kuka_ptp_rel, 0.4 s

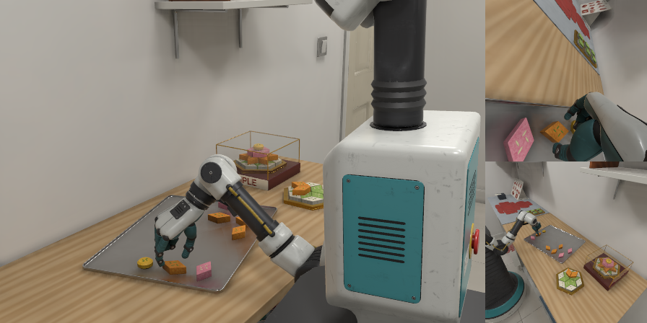R joints 24 6 112 33 -100 -54, 516 -187 40, 23 -11 -97, 45 89 0, 28, tips 15 17 125, 15 77 125, 7 43 74, -10 40 66, -22 39 59. Torso joints 315. Base. Camera -116 653 610, 45 -84 -32, -88 -47 -2

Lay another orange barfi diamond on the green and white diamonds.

PTP_REL {A1 -1.18, A2 0.02, A3 -1.69, A4 0.02, A5 2.13, A6 -1.10}
GRIP(18.9)
SET_thumb({thumb_x -0.1, thumb_y 6.2, thumb_z 0.0})
SET_index({index_x 0.0, index_y -5.1, index_z 0.0})
